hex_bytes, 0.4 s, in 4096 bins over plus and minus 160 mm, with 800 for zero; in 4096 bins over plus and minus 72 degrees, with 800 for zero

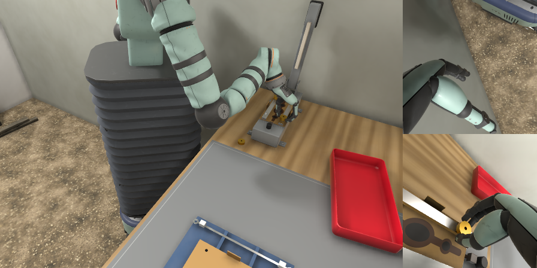R 301 527 741, 0 100 0, 76 0 -65, 21, tips 13 21 104, 20 55 105, 5 56 106. L -321 866 1253, -72 67 18, -69 -71 -12, 81, tips 13 10 103, 18 -89 104, 3 -89 105. Base. Camera 1366, 2 64 77, 100 -3 0

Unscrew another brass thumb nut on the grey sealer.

8087FC7FD8028085BCFCB8469E56F27D57197967F072577E800800800800800800000800800800800800800800800800800800800
